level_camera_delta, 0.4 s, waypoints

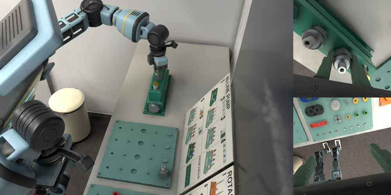R -197 604 346, 0 100 0, -17 0 -99, 110. L 44 852 1043, 1 100 0, 32 0 -95, 33. Base. Camera 982, -1 69 72, 100 1 0

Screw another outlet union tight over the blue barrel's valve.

R499500500501500500500 L499501500502605502468 B500500500
